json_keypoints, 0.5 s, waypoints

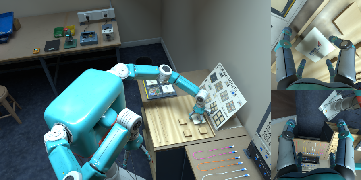R 382 -172 1314, 0 0 -100, 0 100 0, 126, tips 0 -73 123, 72 0 123, 0 72 123, -72 0 123. L 507 504 866, 0 0 -100, 61 -80 0, 91, tips 0 52 123, 80 0 120, 0 -53 124, -53 0 123. Base. Camera 682 -598 2170, -38 62 -69, 88 47 -7
{"right": {"points": [382.5, -172.0, 1434.1, 382.1, -245.2, 1314.2, 382.1, -99.1, 1314.0], "thumb": [0.0, -72.6, 123.2], "index": [72.4, 0.0, 123.3], "middle": [0.0, 72.4, 123.3], "ring": [-72.4, 0.0, 123.3]}, "left": {"points": [506.4, 503.9, 986.1, 540.1, 460.2, 865.9, 472.9, 548.6, 866.2], "thumb": [0.0, 51.7, 123.3], "index": [79.5, 0.0, 119.7], "middle": [0.0, -52.7, 123.6], "ring": [-52.9, 0.0, 123.0]}, "base": [0.0, 0.0, 0.000]}

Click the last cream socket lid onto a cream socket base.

{"right": {"points": [382.5, -172.0, 1434.0, 382.2, -245.2, 1314.1, 382.2, -99.1, 1314.0]}, "left": {"points": [509.2, 506.6, 971.8, 543.0, 462.8, 851.6, 475.6, 551.4, 851.9], "thumb": [0.0, 51.6, 123.3], "index": [80.0, 0.0, 119.4], "middle": [0.0, -53.1, 123.6], "ring": [-52.8, 0.0, 123.7]}, "base": [0.0, 0.2, -0.001]}
